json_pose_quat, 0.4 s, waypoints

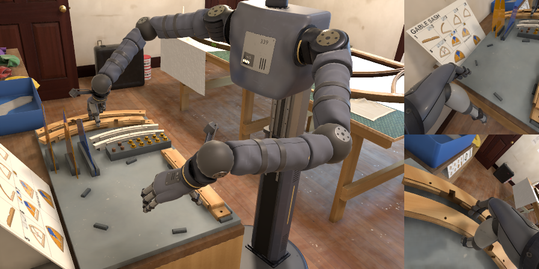R 434 -561 55, 0 0 -100, -22 -98 0, 54, tips 15 12 124, 24 81 125, 6 81 125, -10 40 66, -22 39 59. L 612 197 193, -31 -22 -93, -66 75 4, 96, tips 15 12 123, 21 -106 124, 4 -106 125, -13 -107 122, -28 -104 102. Base. Camera 1056 768 761, -60 -65 -47, -75 66 3
{"right": {"position": [0.434, -0.561, 0.055], "rotation": [0.001, 0.994, -0.110, -0.002], "gripper": 0.054, "thumb": [0.015, 0.012, 0.124], "index": [0.024, 0.081, 0.125], "middle": [0.006, 0.081, 0.125], "ring": [-0.010, 0.040, 0.066], "little": [-0.022, 0.039, 0.059]}, "left": {"position": [0.612, 0.197, 0.193], "rotation": [0.185, 0.347, -0.918, 0.050], "gripper": 0.096, "thumb": [0.015, 0.012, 0.123], "index": [0.021, -0.106, 0.124], "middle": [0.004, -0.106, 0.125], "ring": [-0.013, -0.107, 0.122], "little": [-0.028, -0.104, 0.102]}, "base": [0.000, 0.000, 0.000]}

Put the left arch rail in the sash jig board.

{"right": {"position": [0.433, -0.561, 0.043], "rotation": [0.001, 0.994, -0.111, -0.001], "index": [0.024, 0.082, 0.125], "middle": [0.006, 0.080, 0.125], "ring": [-0.010, 0.040, 0.067], "little": [-0.021, 0.039, 0.059]}, "left": {"position": [0.611, 0.197, 0.194], "rotation": [0.183, 0.349, -0.918, 0.047]}}
